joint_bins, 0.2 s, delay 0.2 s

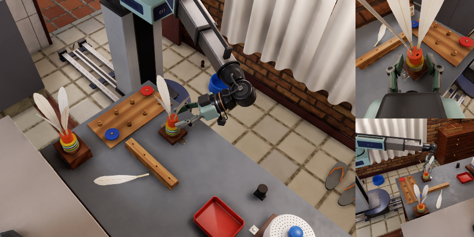R joints 21 82 146 146 -60 -103 107, 617 -417 91, -57 -68 -46, -77 64 0, 53. Torso joints 693. Base. Camera 1089 -887 915, -45 44 -78, 70 72 1

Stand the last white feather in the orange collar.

138 135 136 136 153 137 123 132 128 128 128 128
